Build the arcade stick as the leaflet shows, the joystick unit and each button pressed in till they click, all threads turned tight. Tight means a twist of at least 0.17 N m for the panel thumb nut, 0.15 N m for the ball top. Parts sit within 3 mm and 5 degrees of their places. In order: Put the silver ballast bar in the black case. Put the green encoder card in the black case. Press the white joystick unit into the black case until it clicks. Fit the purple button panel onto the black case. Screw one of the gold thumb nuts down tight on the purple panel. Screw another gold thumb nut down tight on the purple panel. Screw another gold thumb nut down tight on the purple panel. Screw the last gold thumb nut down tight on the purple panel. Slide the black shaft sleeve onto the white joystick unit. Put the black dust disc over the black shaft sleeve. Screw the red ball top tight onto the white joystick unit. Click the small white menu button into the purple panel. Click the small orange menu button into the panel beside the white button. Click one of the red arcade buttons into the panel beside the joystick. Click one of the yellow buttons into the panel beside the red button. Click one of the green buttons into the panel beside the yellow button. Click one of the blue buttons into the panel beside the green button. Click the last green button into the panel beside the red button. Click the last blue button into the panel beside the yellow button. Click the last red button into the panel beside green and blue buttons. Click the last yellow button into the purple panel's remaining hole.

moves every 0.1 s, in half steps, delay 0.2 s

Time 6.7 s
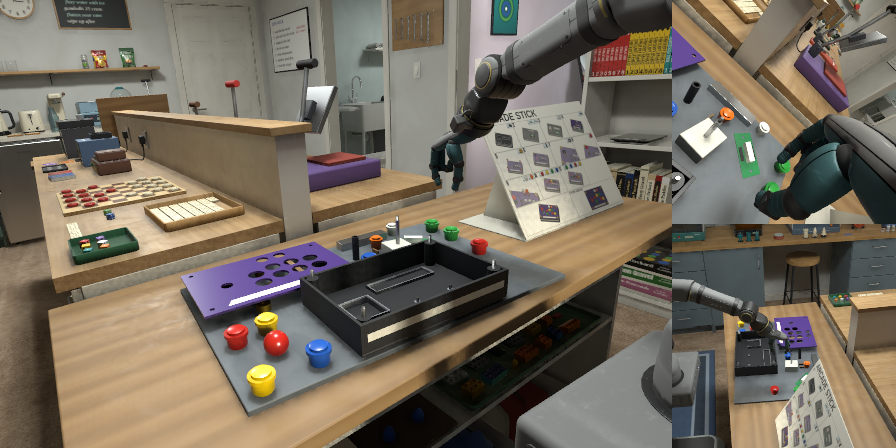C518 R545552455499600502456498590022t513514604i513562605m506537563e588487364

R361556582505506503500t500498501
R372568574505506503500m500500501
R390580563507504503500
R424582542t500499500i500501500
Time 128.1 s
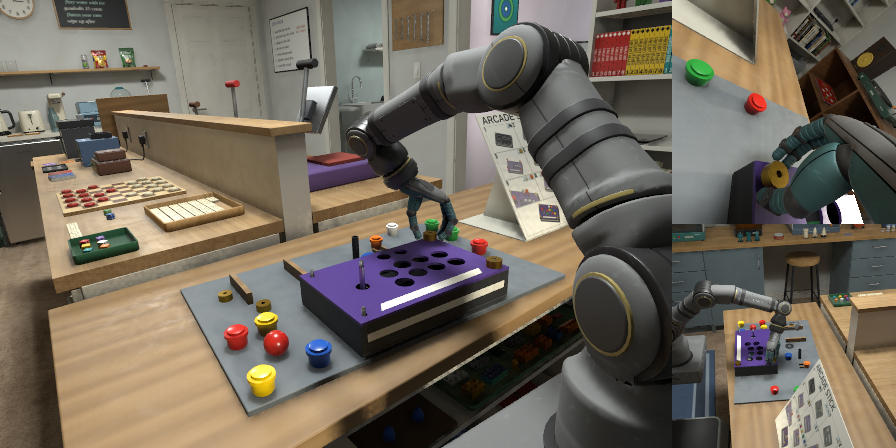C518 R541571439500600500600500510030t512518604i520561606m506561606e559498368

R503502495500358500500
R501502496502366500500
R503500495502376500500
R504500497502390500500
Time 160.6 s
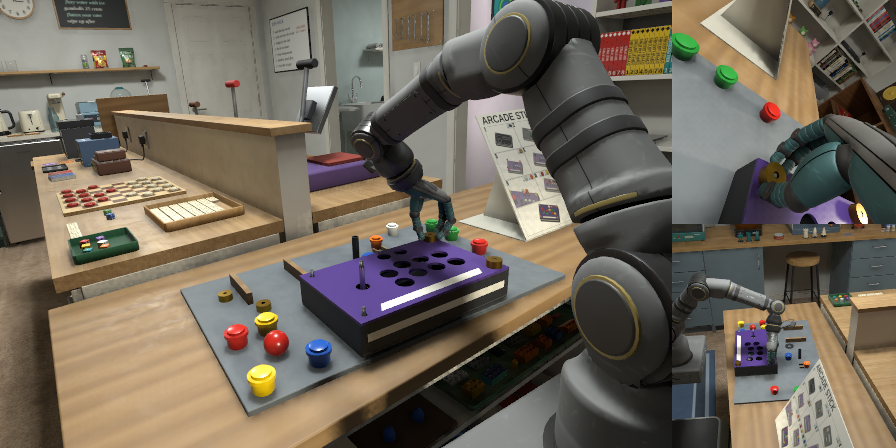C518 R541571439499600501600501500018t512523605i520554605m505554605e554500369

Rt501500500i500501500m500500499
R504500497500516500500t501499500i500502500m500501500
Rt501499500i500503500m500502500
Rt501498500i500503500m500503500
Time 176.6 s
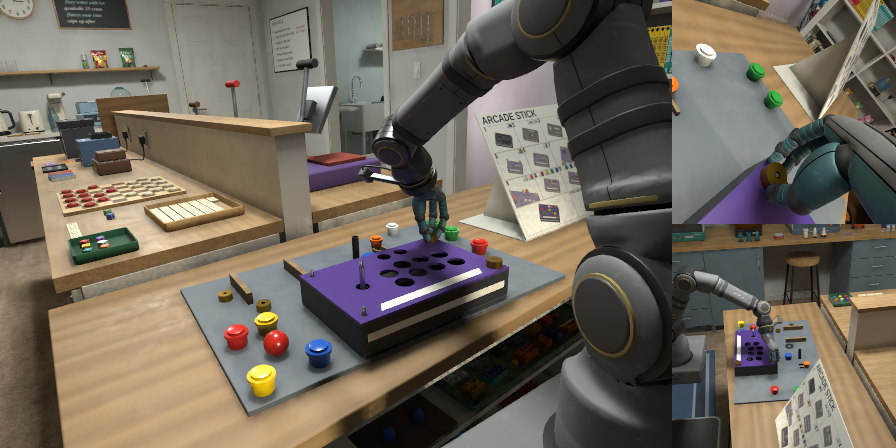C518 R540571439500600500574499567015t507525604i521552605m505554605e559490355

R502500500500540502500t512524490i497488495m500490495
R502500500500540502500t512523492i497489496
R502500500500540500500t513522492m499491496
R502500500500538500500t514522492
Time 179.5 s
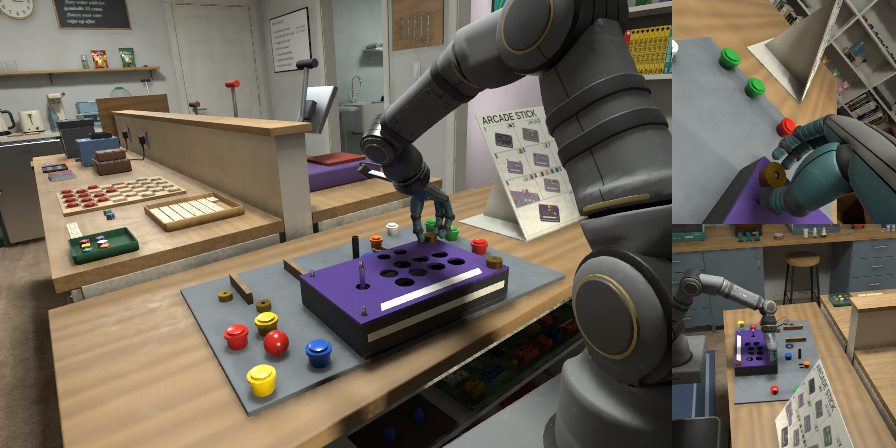C518 R541571439500600500578500562029t513519605i520560605m505560605e559491357

R504500497502430500500t500505500i500494500m500495500
Rt500499500i500494500m500495500
Rt500505499i499497499m500498499
R502502498500498502500t501517495i498493498m500493497
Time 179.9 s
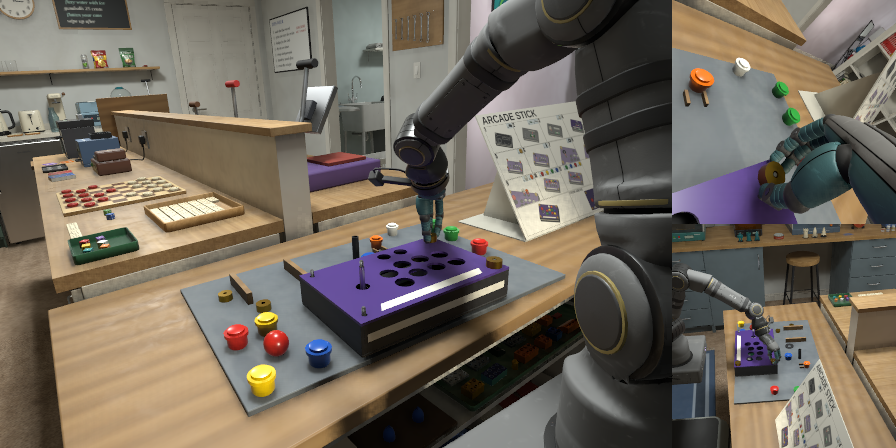C518 R541571438501600500543499590020t513522605i521555606m505555606e562487349

R502502498500510502500t502528489i498488495m499489494
R504502497500524500500t503530487i498486495m499487494
R504502499500534500500t503529487i498484494m499485493
R504500499500538500500
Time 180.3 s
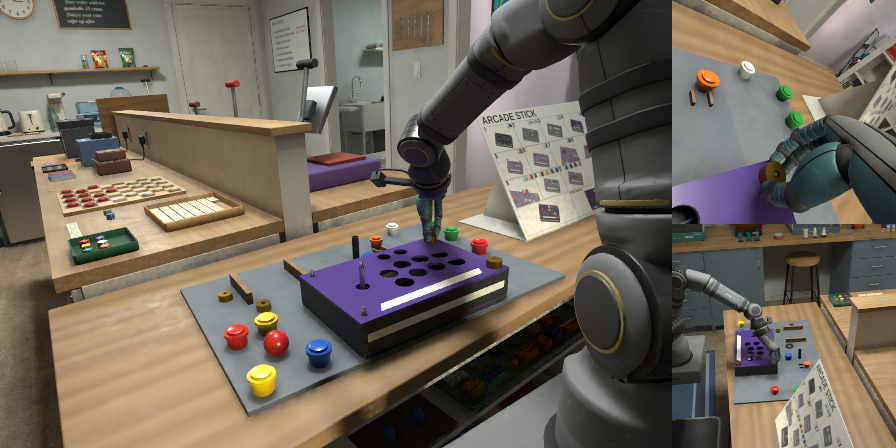C518 R540571438500600501545499589016t513525604i521554605m504554605e562487349

R504500499500540500500
R504500499500540500500
R504500499500540500500
R504500499500540500500e488520538
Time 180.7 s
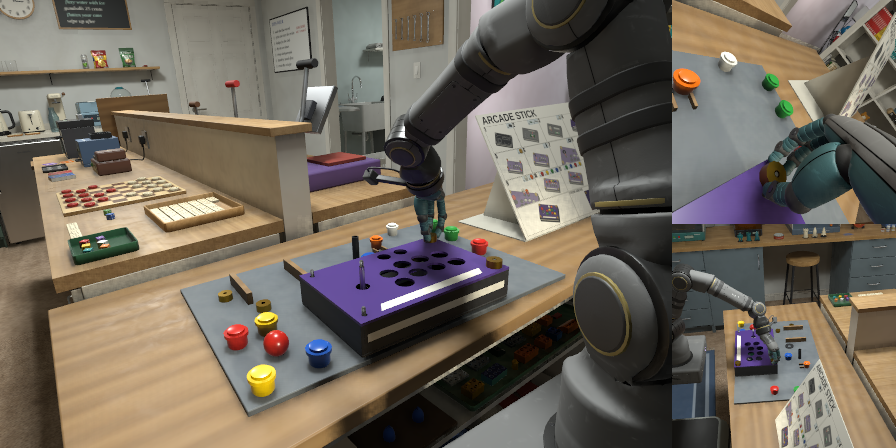C518 R540571438500600500563499578015t510525604i522553605m504554605e560489352

R506500499500540500500t508527488i496487495m501486494
R504502499500540500500t509526489m501487494
R506502497500542502500t510525490
R504502497500542502500i496488496m500488495
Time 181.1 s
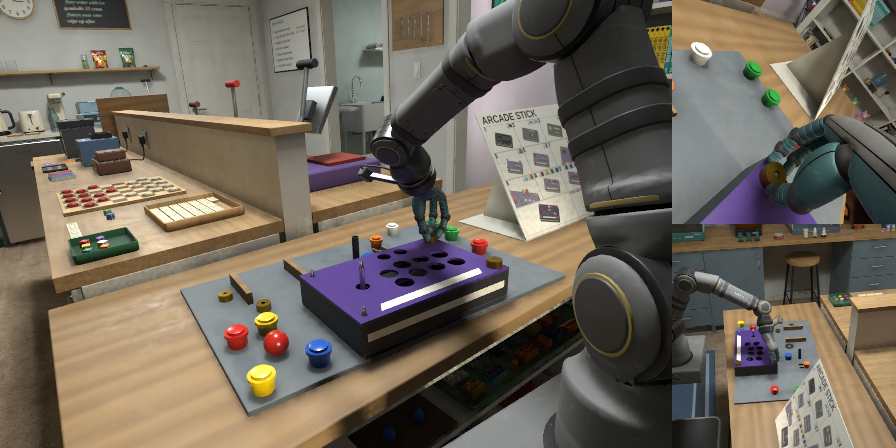C518 R540571439501600500578499563015t508526604i522552605m505554605e559491357

R504500497500540502500t512524490
R502500500500540500500t512523491m500490496
R502500500500540500500
R502502500500538500500t513522492m500491496
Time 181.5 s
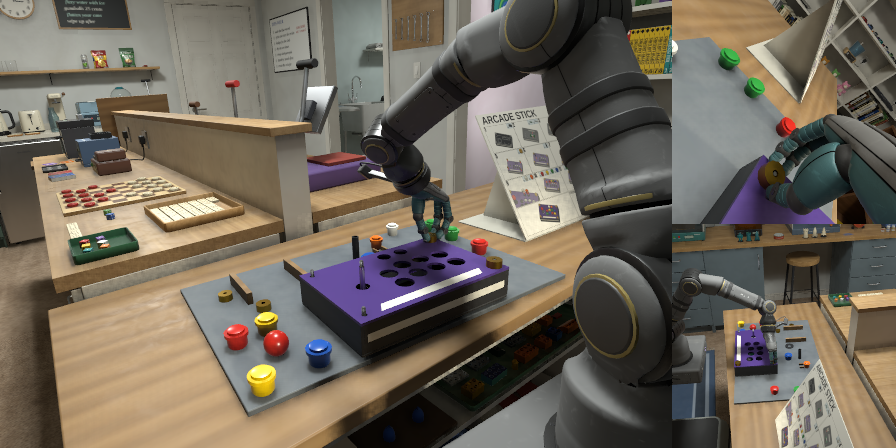C518 R541571438500600501590500544015t507526604i521554605m505552605e557493360

R502502500500528500500t514521492
Rt515521492
Rm499493497
R501500504500502502500t515520492
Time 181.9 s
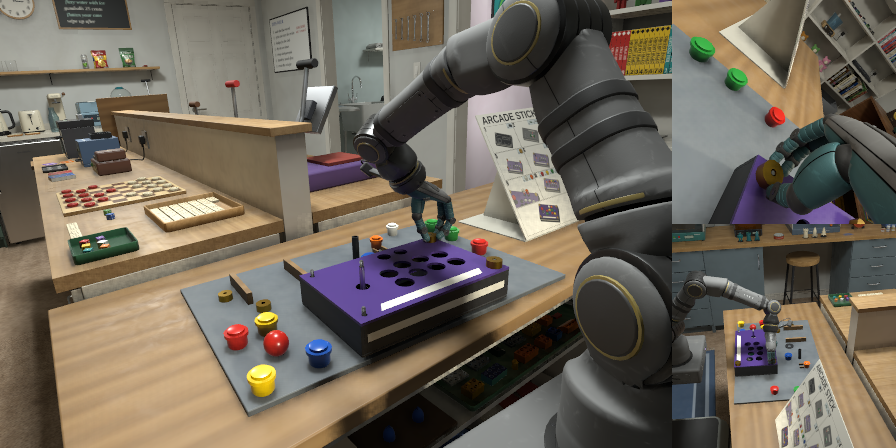C518 R541571438501600500596499529014t507526603i520554605m505551604e556495363

hold
Rt516521492i497486495m500495498
Rt508511497i498493498m500498499
R501500504500502502500t499500500i501500500m500501500
Rt500499500i501501500
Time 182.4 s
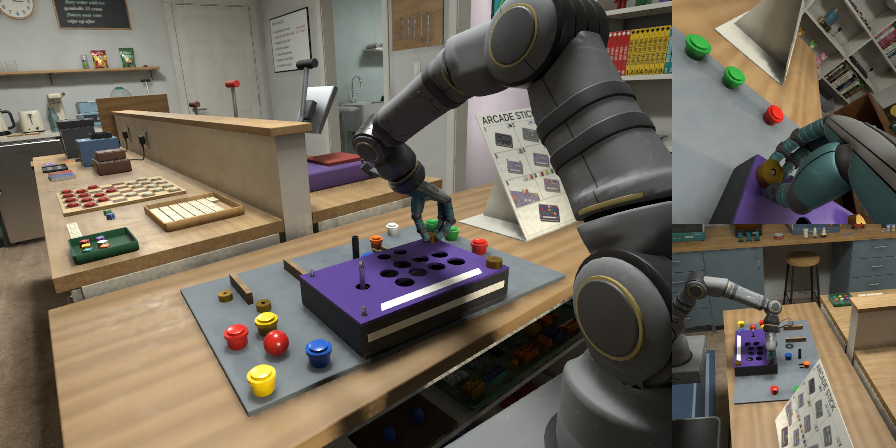C518 R541571438500600500596500527013t508526603i520554606m505550604e555496364

R501500504t501498500i500501500m500502500
Rt502498500i500502500m500502500
Rt502498500i500503500m500502500
Rt504493500i500507499m501508500
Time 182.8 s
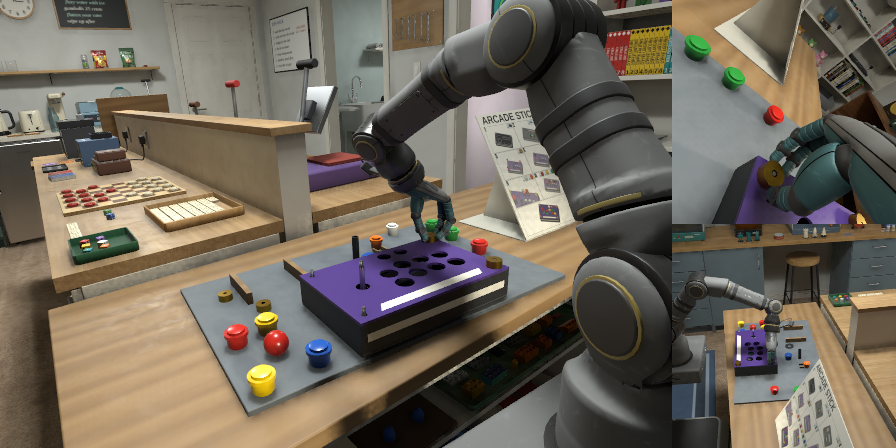C518 R541571438500600500597500526018t506524604i520556606m504553604e555496364

Rt505492500i500505499m501509500
Rt504495501m501509501
Rm500503501
R504496497500498500500t501499501i499501501m500501501
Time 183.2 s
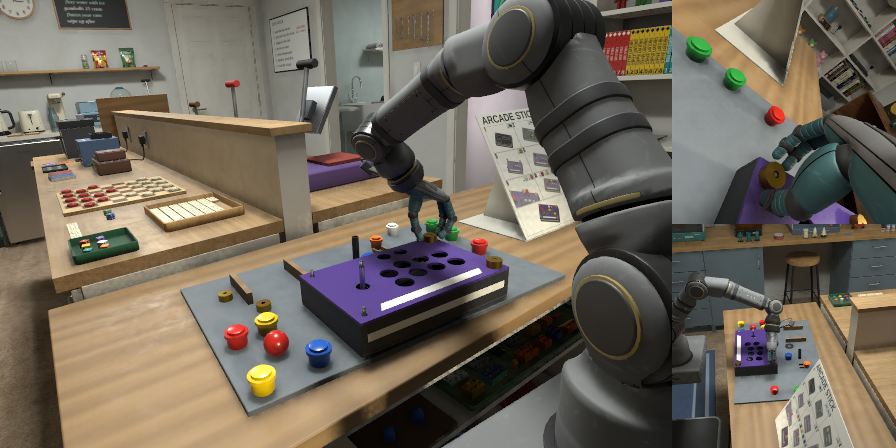C518 R540571439500600500596500526033t511516604i521562605m505562605e555496364

R502474498500490500500t501499500
R500450498500480500500
R485438494500458500500
R466442491500438500500
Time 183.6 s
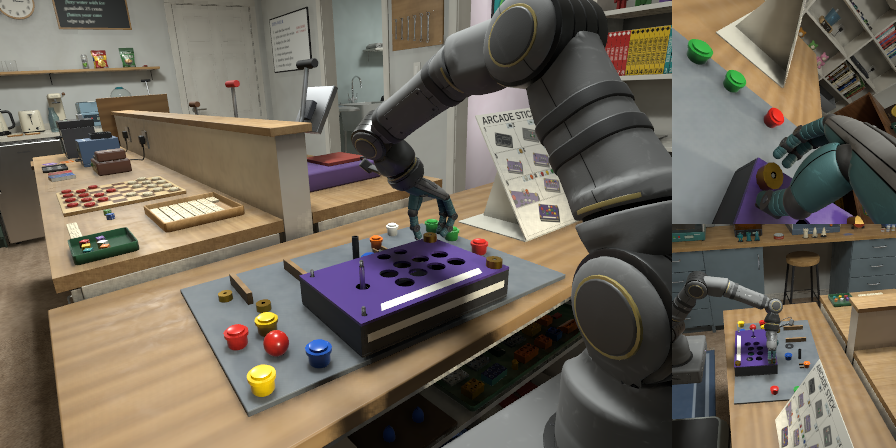C518 R540567439500600500595500530035t512516604i520563606m505563606e556495362

R439464485500422500500
R420486480500414500500
R406502478500412500500
R399510477500412500500
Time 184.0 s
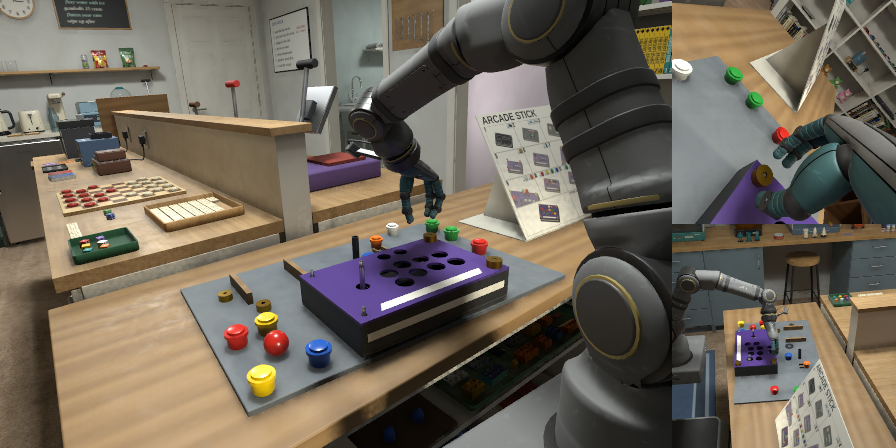C518 R534560437500600500582500558035t512515604i520563606m505563606e557491356

R395512476500414500500
R393514474500414502500
R387514473500412502500e494506511
R378516472500412502500
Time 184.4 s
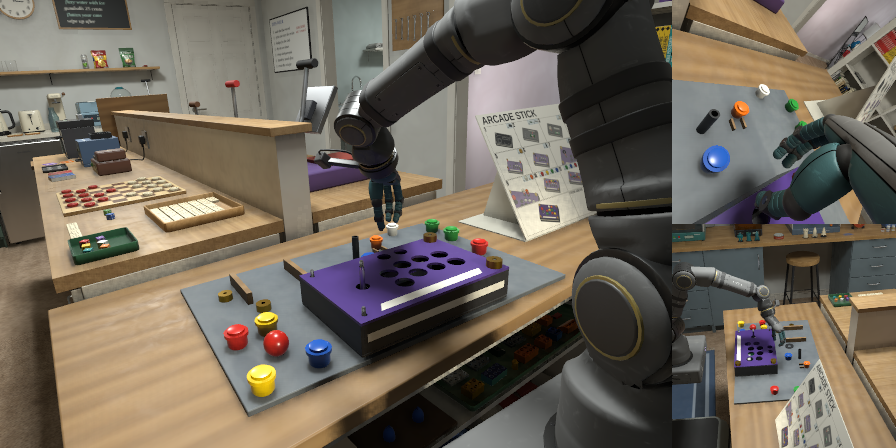C518 R516562433501600500541500591035t512515604i520563606m505563606e557488350

R366516470500414502500
R351518466500418502500
R341518464500426502500
R334520463500436502500
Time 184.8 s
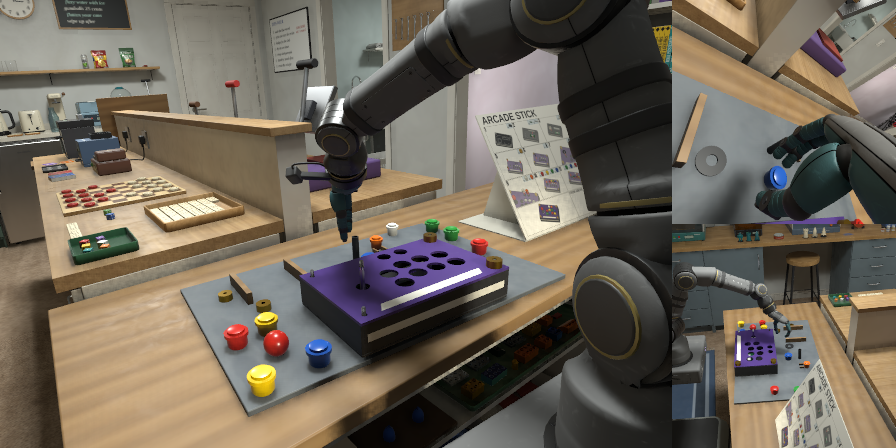C518 R495564429501600500495500600035t512515604i520563606m505563606e556489352

R332520463500446502500
R334522463500456502500
R341524464500464502500
R357530467500470502500e406588549
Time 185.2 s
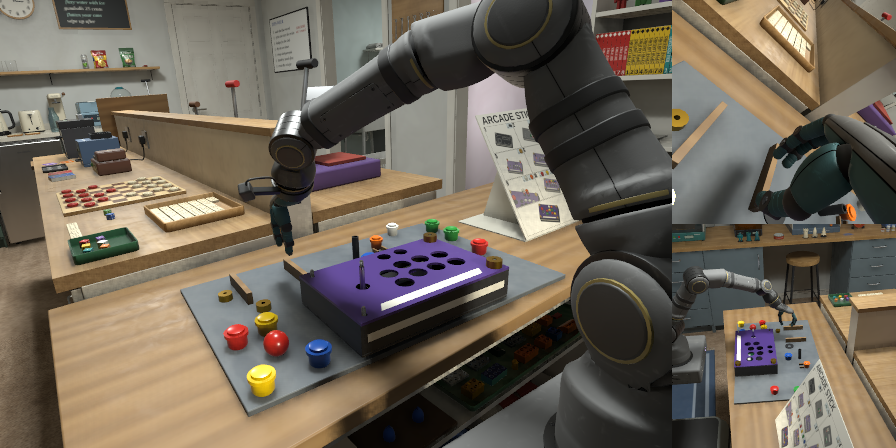C518 R468567424501600500463500593035t512515604i520563606m505563606e547496360

R397542475500478502500
R437550485
R472542492
hold
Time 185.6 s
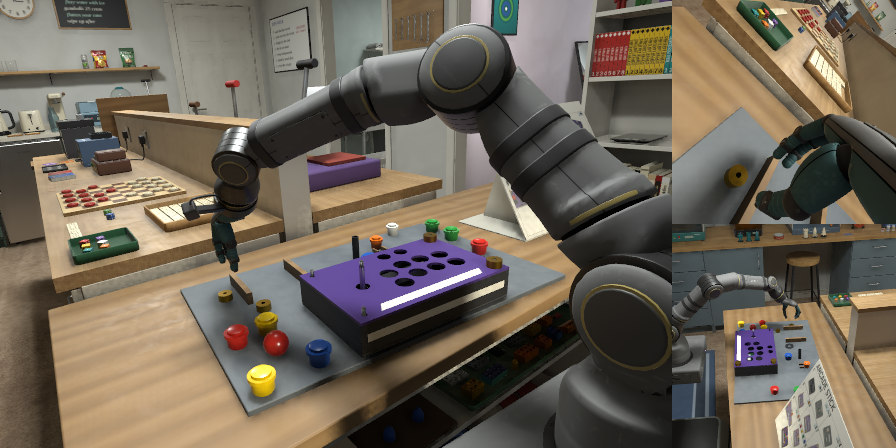C518 R450571420501600500451500587035t512515604i520563606m505563606e538504365

hold
hold
hold
hold
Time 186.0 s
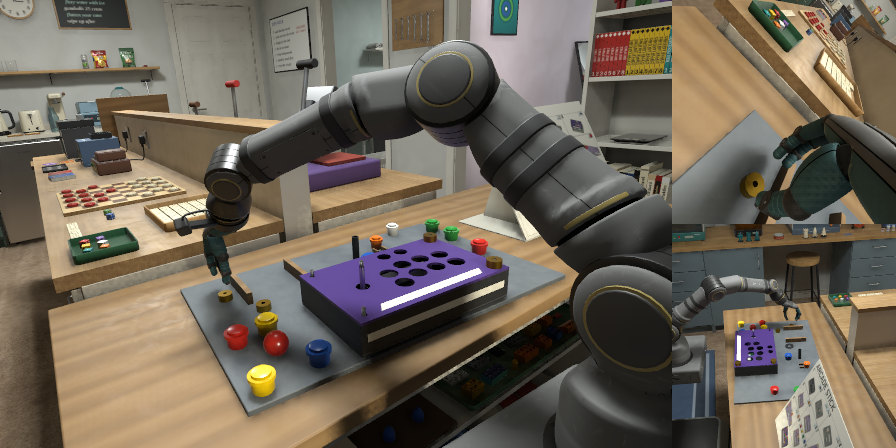C518 R447576419500600500450500587035t512515604i520563606m505563606e535507366

hold
hold
R506498499
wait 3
R506524497500498500500
R506546497t500503500i500495499m500497499
R504558497t500508500i500493499m500491499
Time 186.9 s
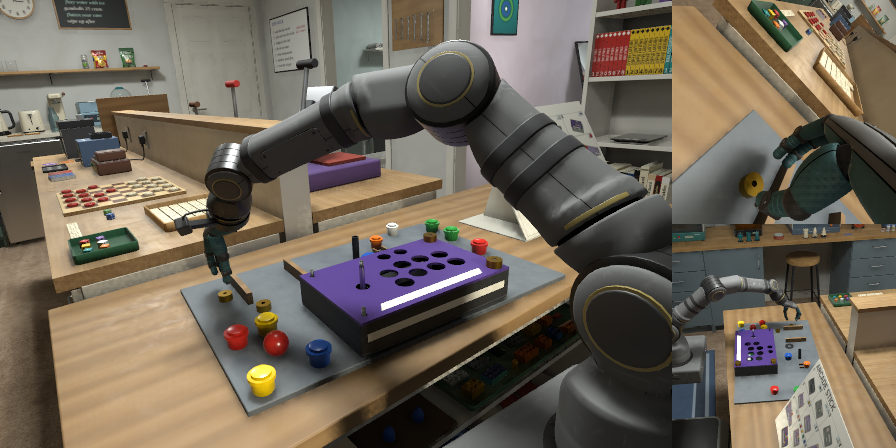C518 R447575419500600500450500587035t512515604i520563606m505563606e535507367

R504554497t500511500m500489500
R504536497t500507500i500496500m500496500
Ri500496500m500496500
Rt501499500m501500500
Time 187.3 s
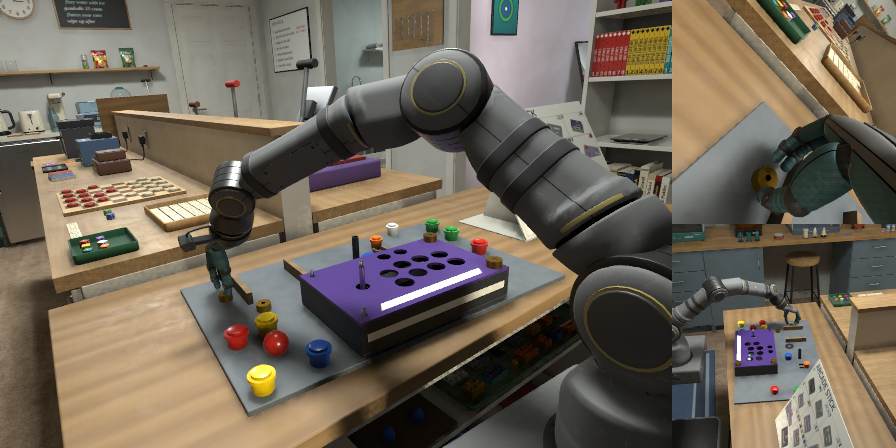C518 R447583419500600500449500586020t512523604i520557605m505555605e534509367

Rt501503499i500500499m500497499
Rt501508498i500499499m500496498
Rt501512497i500497499m499495498
hold
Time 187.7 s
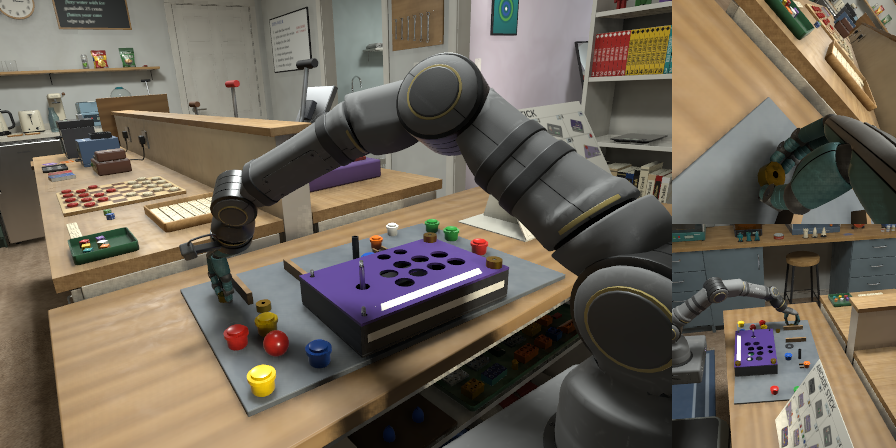C518 R447585419500600500449500586020t512522605i520555605m506554605e533510367

Ri499496499
R506486499500496500500m500495498
R510458498500488500500
R523432494500472500500
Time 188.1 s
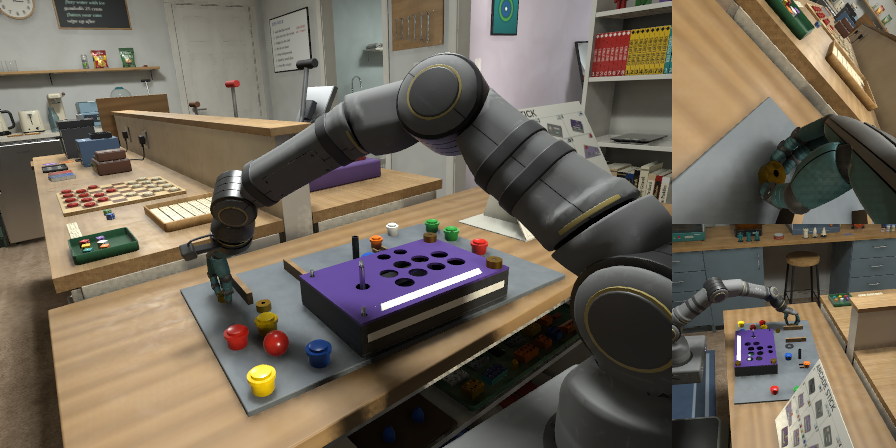C518 R447585419500600500449500586019t512524604i520556605m505554605e533510367

R547418487500450502500
R572424479498432500500e597472525
R589434474498420500500e617482535
R599444473498416500500e624502542
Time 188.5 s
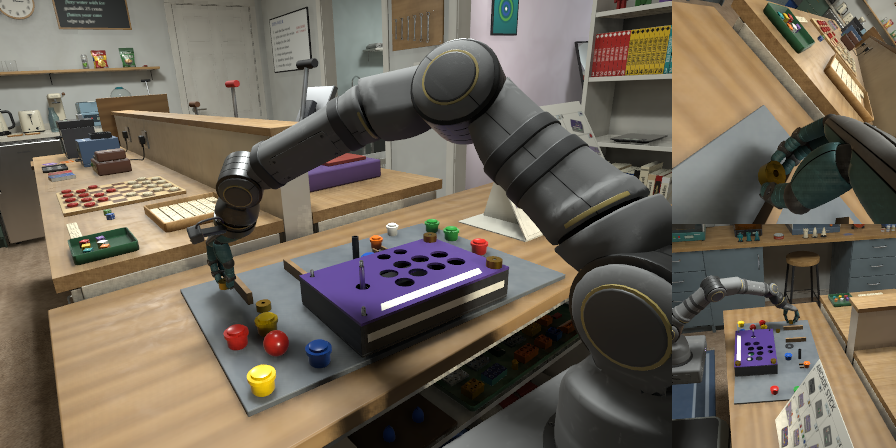C518 R451576418500600500436500577019t512524604i519556605m505554605e543504368

R603448470500414502500e624520542
R605450470500414502500e618538544
R607448469498414502500
R607450471498414502500
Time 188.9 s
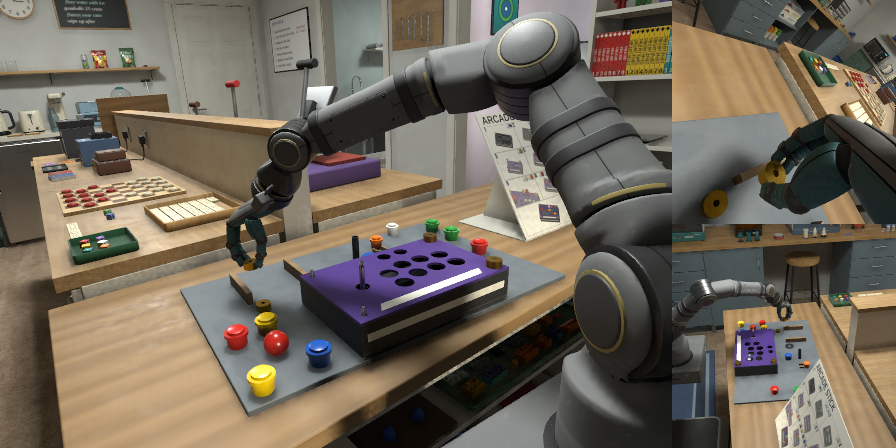C518 R465567414501600500409501541019t512524604i519556605m505554605e565503373

R603458472498414502500
R589478474498424502500
R564506482498438500500
R541524488498458500500
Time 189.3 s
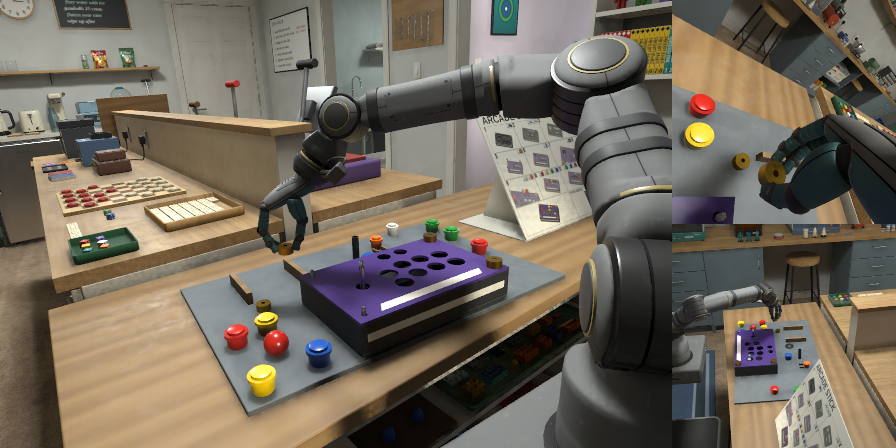C518 R481560409500600501400500497019t512524604i519556605m505554605e581511378

hold
hold
hold
hold
